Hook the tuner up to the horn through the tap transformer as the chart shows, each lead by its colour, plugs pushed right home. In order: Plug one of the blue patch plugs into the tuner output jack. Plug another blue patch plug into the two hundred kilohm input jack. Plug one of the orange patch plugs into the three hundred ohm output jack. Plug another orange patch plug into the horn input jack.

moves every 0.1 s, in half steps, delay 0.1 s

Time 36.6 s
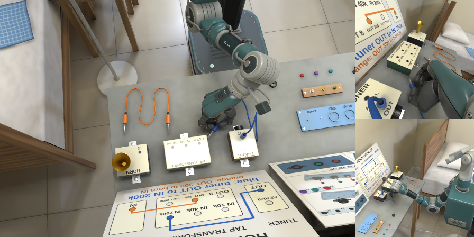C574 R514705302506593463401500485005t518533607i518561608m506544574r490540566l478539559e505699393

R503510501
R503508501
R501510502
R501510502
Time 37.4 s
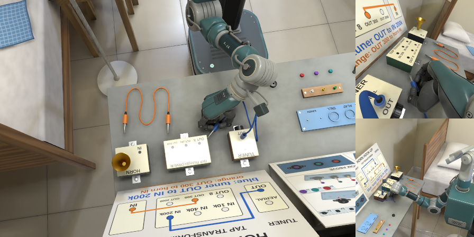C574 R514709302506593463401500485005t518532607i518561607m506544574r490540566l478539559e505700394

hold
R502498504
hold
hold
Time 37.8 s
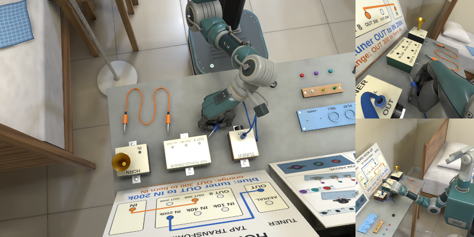C574 R514709302506593463401500485005t518532606i518561608m506544574r490540566l478539559e505700394

hold
R501500511
R499500518
R498500525
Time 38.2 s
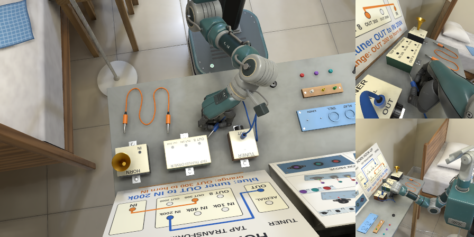C574 R514709303506593463401500485005t518532606i518561608m506544574r490540566l478539559e505700395

R497498528
R496498530
R496498530
R498500529
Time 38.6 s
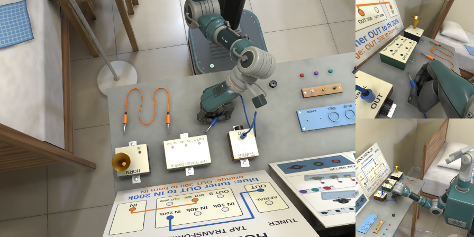C574 R513709308506593463401500485005t518532606i518561608m506544574r490540566l478539559e504702399

R499500527
R499498522
R499496516
R500488504
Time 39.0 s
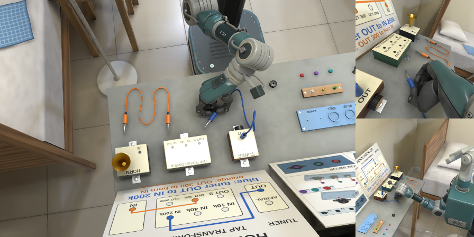C574 R512709314506593463401500485005t518532606i518561608m506544574r490540566l478539559e503704403

R503476497
R505462496
R502454499e498486472
R501454502e499488474
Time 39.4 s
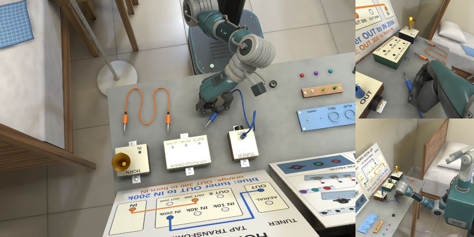C574 R512704313506593463401500485005t518532606i518561608m506544574r490540566l478539559e503703400

R500458504e519494485
R502466505e534498493
R501474506e532500498
R501486506
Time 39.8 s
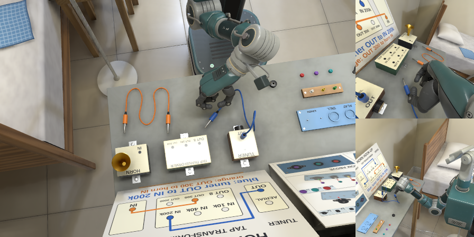C574 R512695314506593463401501485005t518532606i518561608m506544574r490540566l478539559e507702397

hold
hold
hold
R501496502502488504500t499494502i499506500
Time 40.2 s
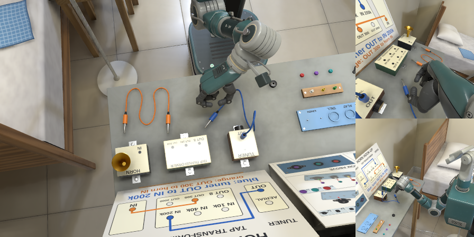C574 R512694314506593463401500485005t518532606i518561608m506544574r490540566l478539559e509702397

R500494500505474506500t499493501i499507500
R500490500507460510500
R503490501508450514500t500497499
R504494500511438519500i500501500
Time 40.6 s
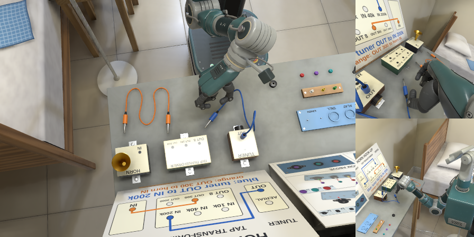C574 R512693314508595469407496463015t517526607i517568608m506544574r490540566l478539559e504702398

R507502497511428524500e428494511
R505508496510424531500
R503512497509422535500
R505514498508420538500
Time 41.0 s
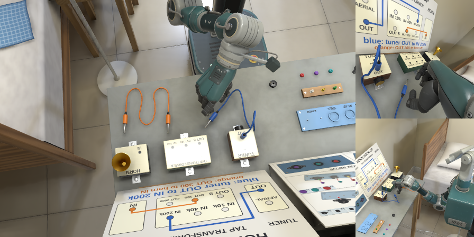C574 R512694314501598479441484421016t517525606i517568608m506544574r490540566l478539559e490701400

R505516498508420538500
R505516498507420541500
R504514498506422541500e414456504
R502514499505422540500
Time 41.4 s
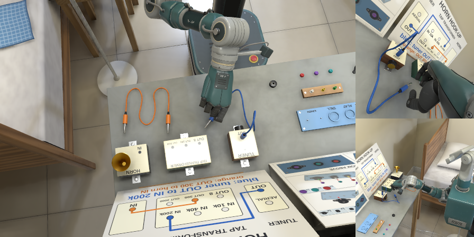C574 R512697313482596480501480402016t517525606i517568608m506544574r490540566l478539559e473695402

R501514497505422540500
R503514497501426537500
R501514497499432531500
R500512500498442525500
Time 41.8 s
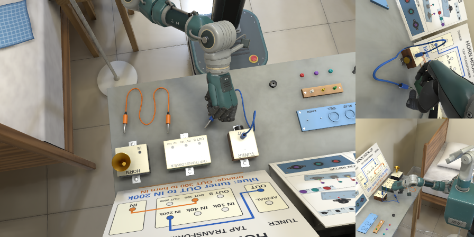C574 R512700311468589468557491419016t517525606i517568608m506544574r490540566l478539560e458685401

R500508500496452520500
R502508499496466515500
R499508498498478510500
R500504500497488503500
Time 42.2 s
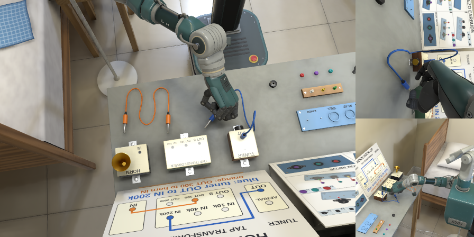C574 R512702310468583455581500441016t517525606i517568608m506544574r490540566l478539560e450677402

hold
R501498502500500500500
hold
hold
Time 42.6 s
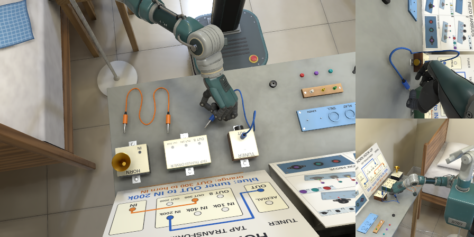C574 R512702310468583454582500443016t517525606i517568608m506544574r490540566l478539560e449676402

hold
R505510502500504500500
R506522499500506500500
R506530499500506500500
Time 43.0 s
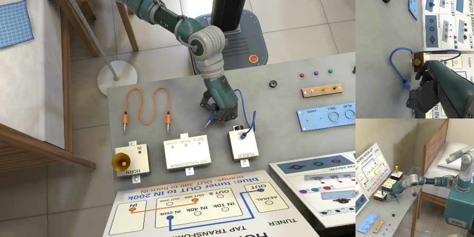C574 R512704310468583455581500442016t517525606i517568608m506544574r490540566l478539560e449677402

R504532500500506500500
R503526503
R502516504
R501506502
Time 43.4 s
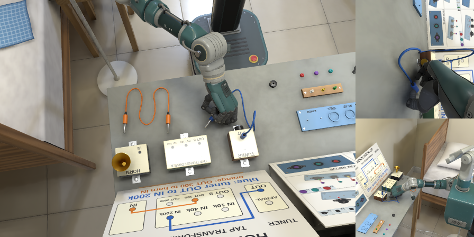C574 R513710310467583456580500439016t517525606i517568608m506544574r490540566l478539560e452680403

hold
hold
R501502502
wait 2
R499500503499502503500t500505500i500496501
R497500503499506503500
Ri500495500
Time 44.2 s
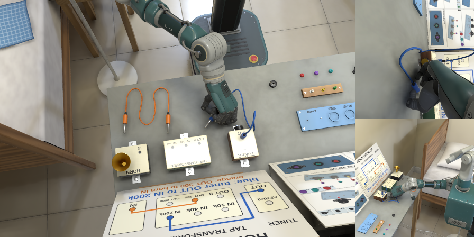C574 R513710310466583456579500439015t517526606i517568607m506544574r490540566l478539560e452680403

Ri501495500
Ri501495500
Rt500501500i500495500
Rt500502500i500495500
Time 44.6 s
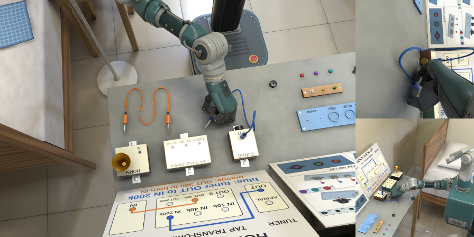C574 R512710310465583456578500437008t517530606i518563608m506544574r490540566l478539560e452681403

Rt500503500i500495500
Rt500504500i500495500
Rt500499500i500498500
R501498502t501502499i501498499
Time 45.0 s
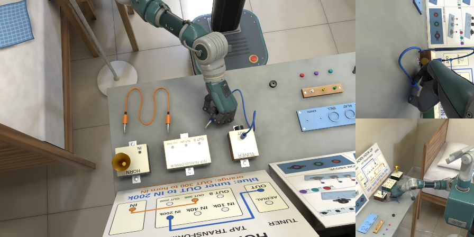C574 R512710310465583456578500437003t517533607i518558608m506544574r490540566l478539560e452681403

R498486501500502500500t501505497i501495497m500500497r500500497l501501498
R493472499500506496500t501507497
R487462495501516484500t500503498i500497498m500500497r500500497l501501497
R481460491502526471500t500501499m500500497r500500497l501500497
